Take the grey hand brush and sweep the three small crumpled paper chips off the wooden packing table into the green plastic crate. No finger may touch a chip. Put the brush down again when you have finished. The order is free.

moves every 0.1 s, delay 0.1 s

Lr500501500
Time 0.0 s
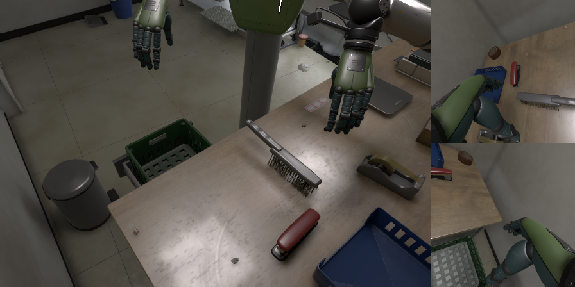C548 R465596418500600499476499403096t515488623i521606624m504606625r487607622l472604602e413565505 L567609374500600501525499597096t515512623i521394624m504394625r487393622l472396602e647591430

L497504500500504500500t500494501i500506501m500506500r500506500l500504502
L493509500500511500500t500489501i500511501m500512500r500512500l500509504
L491513500500516500500t500488501i500512501m500512500r500512500
L491514500500517500500t500487500i500512500m500512500r500512500
L491514500500516500500i500507500m500507500r500506500l501505503
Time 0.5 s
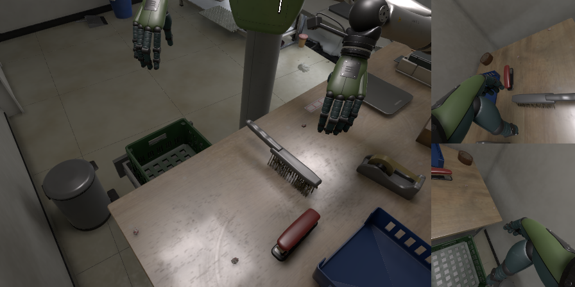C548 R465596418500600499476499403096t515488623i521606624m504606625r487607622l472604602e413565505 L564613374501600501541499591079t515500624i521407626m504406625r488406622l472404606e648592430

L491514500499517501500t500488500i500506500m500503500r500506500l501507503
L490515500499517501500t500498500i500501500m500502500r500502500l501508503
L491515500500517500500t500496500i500502500r500504500
L489517500500517500500t501482498i500510499m500507499r500503500
L489519499500516500500t499500500i500502500m500503500
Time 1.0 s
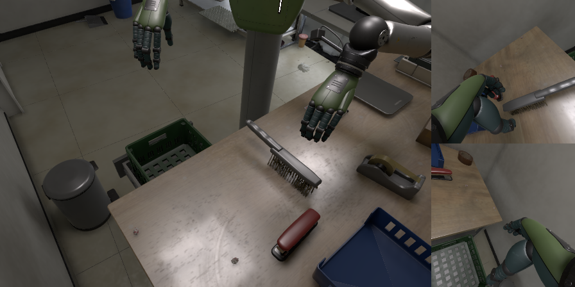C548 R465596418500600499476499403096t515488623i521606624m504606625r487607622l472604602e413565505 L559621374500600500568500573062t515490624i521414626m504412625r488413622l473413609e648596431

L487525498500514500500t500497500i500503500m500503500
L484533497500512500500t499510500i500496500
L485534497500508500500i500498500
L487529497t500505500
L492518497
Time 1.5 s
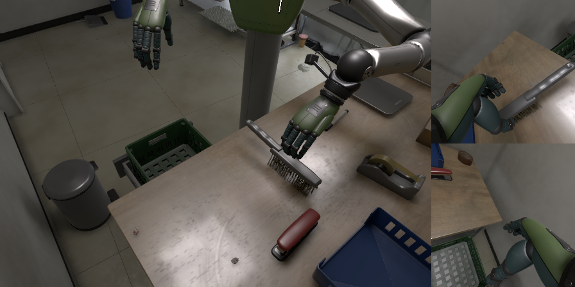C548 R465596418500600500476499403096t515488623i521606624m504606625r487607622l472604602e413565505 L552636373500600500582499557059t515490624i521416625m504416625r488415622l473413610e643602430

L496508499
hold
hold
L500502500t500499500l500499500
L500512500t500494500i500505500m500505500r500505500l500504500
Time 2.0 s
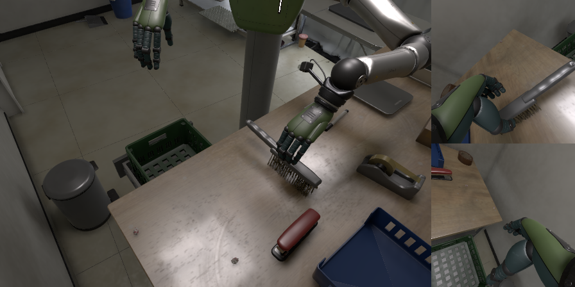C548 R465596418500600499476499403096t515488623i521606624m504606625r487607622l472604602e413565505 L550640372500600500582500557060t515491624i521416625m504416625r488415622l473413610e641604430

L499522501l500503500e501505503
L499525501t500495500i500505500m500505500r500505500
L499522500t500496500i500505500m500505500r500505500l499502499
L499513500t500496500i500505500m500505500r500505500l500503500
L500504500i500505500m500505500r500505500l500504500
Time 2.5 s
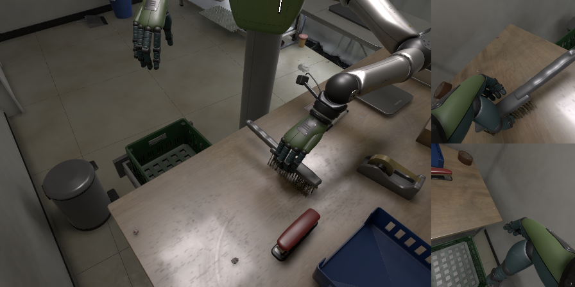C548 R465596418500600499476499403096t515488623i521606624m504606625r487607622l472604602e413565505 L550650373500600500582500557046t515484624i521423625m504423625r488422622l473417609e641607431

Lt500496500i500505500m500505500r500505500l500505500
Lt500496500i500505500m500505500r500505500l500504500
Lt500496500i500505500m500505500r500505500l500504500
Lt500496500i500505500m500505500r500505500l500504500
Lt500501500i500501500m500505500r500505500l500504500
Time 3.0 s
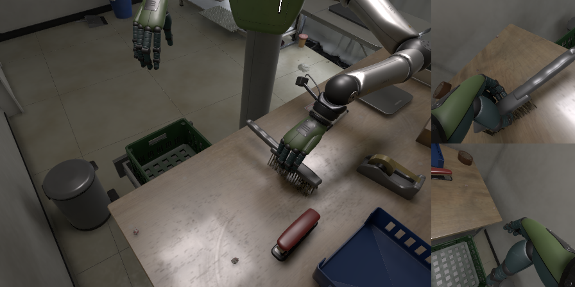C548 R465596418500600499476499403096t515488623i521606624m504606625r487607622l472604602e413565505 L550651373500600500582500557034t515479624i521430626m504430625r488430622l473424609e641608431

Lt501486497i500507498m500503499r500505500l500508500
Lt503470490i499515495m500506497l500508500
Lt504458483i499521493m500509496r500506498
Lr500507498
Li500524492m501512496l500502500
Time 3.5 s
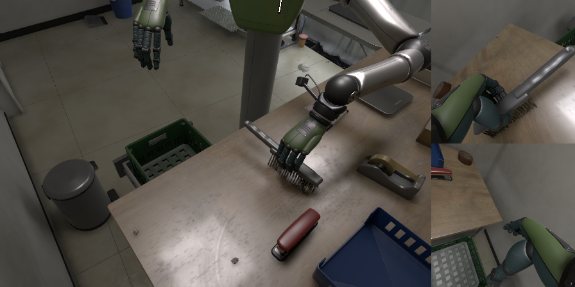C548 R465596418500600500476499403096t515488623i521606624m504606625r487607622l472604602e413565505 L550651373500600500582500557030t516476624i520431625m504432625r487433622l472433609e641608431

Lr501507498
hold
L500497500
L500484500
L500469500
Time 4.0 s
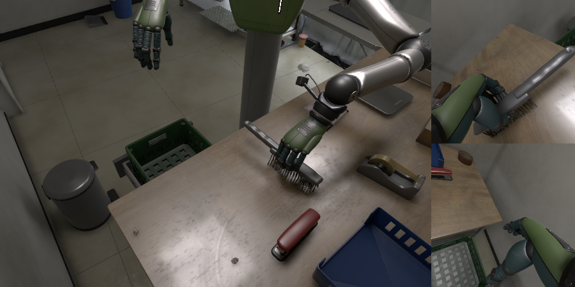C548 R465596418500600500476499403096t515488623i521606624m504606625r487607622l472604602e413565505 L550650373500600500582499557030t517476624i521431625m505432625r488433622l472435609e641608431

L499459500
L499457499500500501500
L496460494499499502500
L492465488497497503500
L484479477495494506500t501461484
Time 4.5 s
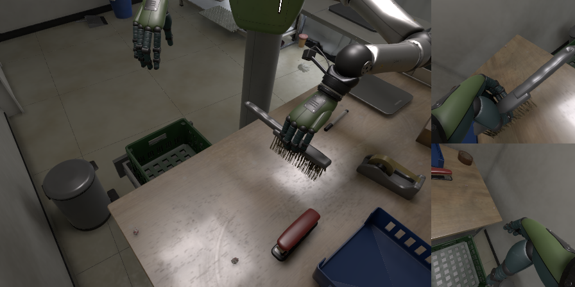C548 R465596418500600500476499403096t515488623i521606624m504606625r487607622l472604602e413565505 L548629371498600499581502558030t517476624i521431625m505432625r488433622l472435609e640601428

L477491468493491509500e482503492
L474499464492490509500e478506492
L473500463491490509500e476509493
L472500463490490509500e474511493
L472500464489490509500e472511494
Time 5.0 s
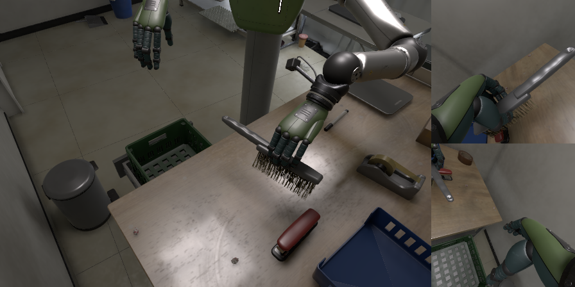C548 R465596418500600500476499403096t515488623i521606624m504606625r487607622l472604602e413565505 L535625352485597484569522569030t516476624i521431625m505432625r488433622l472435609e629603424

L471501465489490508500
L471502465489490508500
L470502464488490508500
L471502465488490507500
L470502465488490506500
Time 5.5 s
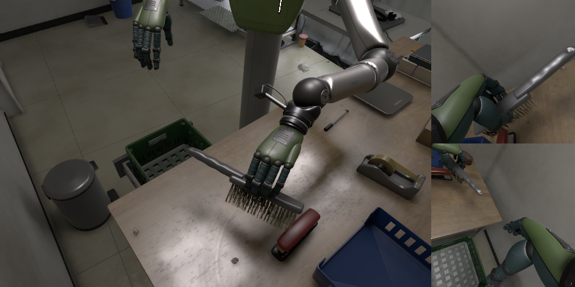C548 R465596418500600500476499403096t515488623i521606624m504606625r487607622l472604602e413565505 L519626332476589461551546573030t516476624i521431625m505432625r488433622l472435609e611609421

L469504465488490506500
L470509467489491506500
L474516472490492505500
L484528485493495502500
L493539496
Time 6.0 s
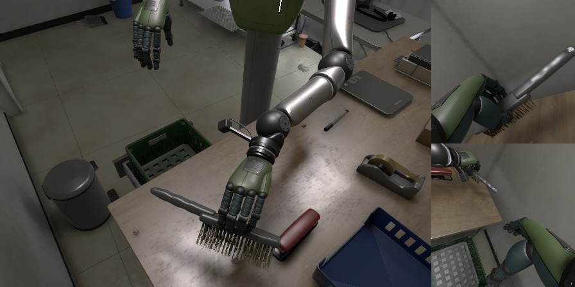C548 R465596418500600500476499403096t515488623i521606624m504606625r487607622l472604602e413565505 L505630314476577442533563570030t516476624i521431625m505432625r488433622l472435609e584612422

L499539500
L500531500t500461484m500511496
L500516500
L500505501
hold
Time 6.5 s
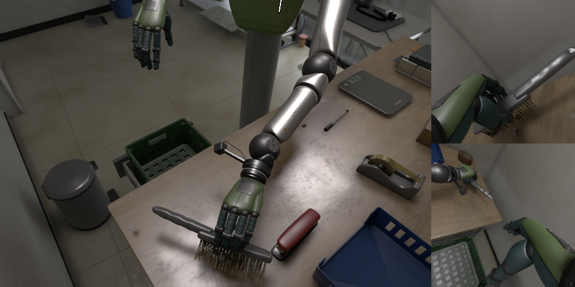C548 R465596418500600500476499403096t515488623i521606624m504606625r487607622l472604602e413565505 L504646313476577440533564569030t515476624i521432625m504432625r488433622l472435609e574616426

hold
Le502497498
Le505495495
Le506492494
Le506491493
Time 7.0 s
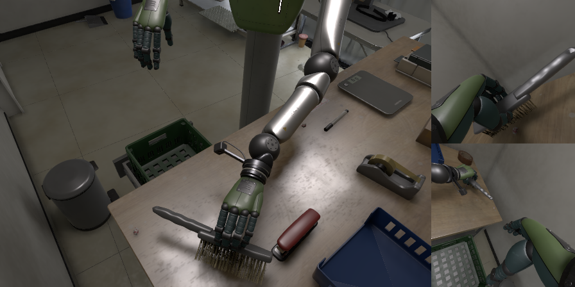C548 R465596418500600500476499403096t515488623i521606624m504606625r487607622l472604602e413565505 L504646313477577440533564569030t515477624i521432625m504432625r488433622l472435609e575615426

L500499500e506490493
Le506490494
Le505489494
L500500500e504488494
Le503488494
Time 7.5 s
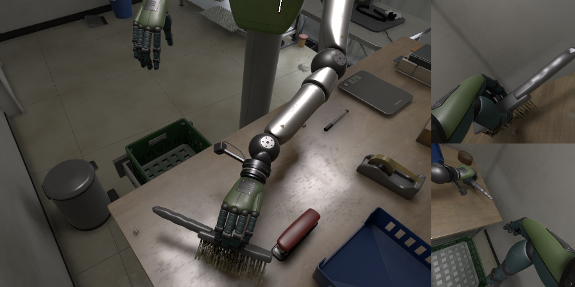C548 R465596418500600500476499403096t515488623i521606624m504606625r487607622l472604602e413565505 L504646313477576440533564569030t515477624i521432625m504432625r488433622l472435609e578610422

Le502488495
Le502487495
Le501487495
L500500501e500487496
Le499487496
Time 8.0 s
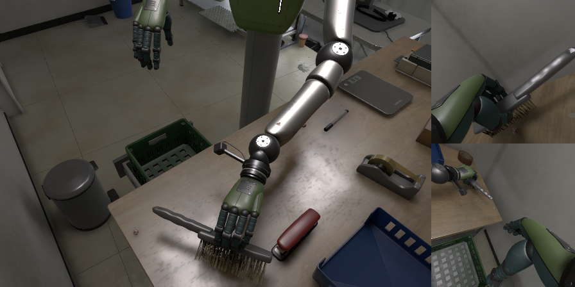C548 R465596418500600500476499403096t515488623i521606624m504606625r487607622l472604602e413565505 L504646313476576440533565569030t515477624i521432625m504432625r488433622l472435609e579603420

L500500501501500500500e498487497
L501507502e497495499
L501517505501499500500e496506503
L502516516502494499500e509504499
L504506530504489499500e524495494
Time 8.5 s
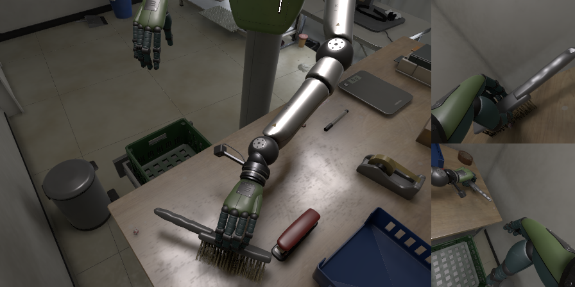C548 R465596418500600500476499403096t515488623i521606624m504606625r487607622l472604602e413565505 L504651315477577441532563571030t515477624i521432625m504432625r488433622l472435609e578600419

L506498538505487498500e526491492
L505498540506486498500e517493495
L502498539507486498500e508495498
L500497539507486499500e501497499
L499497539506486499500e496499500
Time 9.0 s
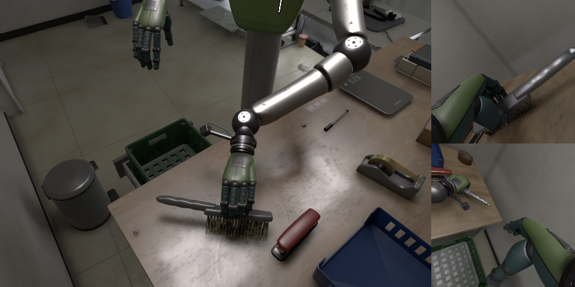C548 R465596418500600500476500403096t515488623i521606624m504606625r487607622l472604602e413565505 L507651336494584445514555582030t515477624i521432625m504432625r488433622l472435609e588598416

L496497538506486500500e490501502
L493497538506486500500i499522493r501508497e485502503
L492497539506486500500e482503504
L491498539507489500500e484503504
L491498539507493501500e488503503
